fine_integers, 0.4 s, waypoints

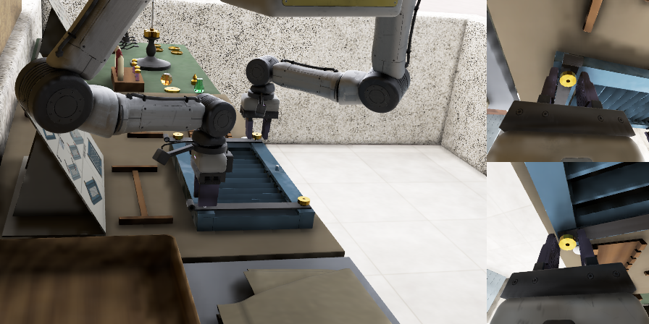R 405 -202 864, 0 0 -100, 39 92 0, 33. L 90 136 868, 0 0 -100, 95 -31 0, 33. Base. Camera -943 766 1412, 77 -53 -36, -54 -84 9
40506,-20242,86404,6238,30761,20,3294,8983,13644,86786,-25378,-18494,-10,3295,0,0,0

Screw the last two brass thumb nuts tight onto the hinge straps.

40548,-20243,86486,-8322,30330,17,3294,8980,13583,86766,-14350,-27957,-31,3295,15,-4,0
